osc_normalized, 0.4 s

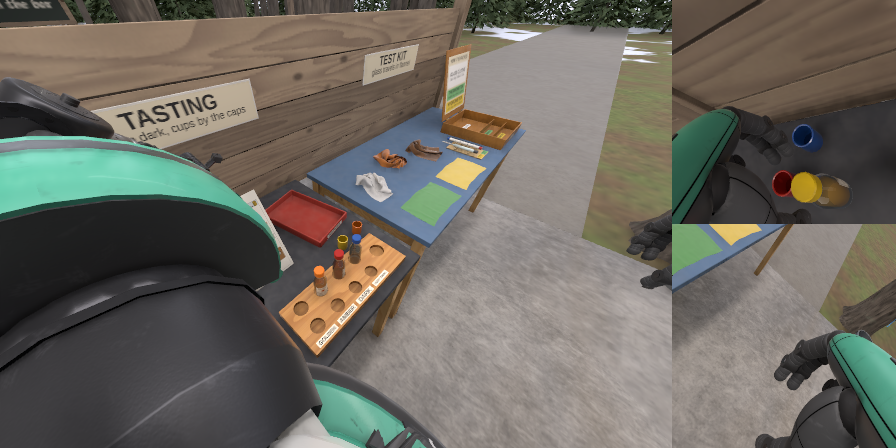R 520 -134 422, 0 0 -100, 99 14 0, 50, tips 15 14 124, 24 79 125, 6 79 126, -10 40 66, -21 39 59. L 143 798 170, 5 -9 -99, 45 -88 10, 50, tips 15 -15 124, 24 -79 125, 7 -80 125, -10 -40 67, -22 -39 60. Base. Head 45 45. Camera 58 58 697, 50 50 -71, 71 -71 0

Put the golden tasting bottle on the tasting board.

[0.000, 0.000, 0.000, 0.000, 0.000, 0.000, -0.05, 0.000, 0.000, 0.000, 0.000, 0.000, 0.000, 0.000, 0.000, 0.000, 0.000, 0.000, 0.000, 0.000, 0.000, 0.000, -0.001, -0.001, -0.036, 0.000, 0.000, 0.000, -0.03, 0.000, 0.000, 0.000, 0.000, 0.000, 0.000, 0.000, 0.000, 0.000, 0.000, 0.000, 0.000, 0.000, 0.000, 0.000, 0.000, 0.000, 0.000, 0.000, 0.000]
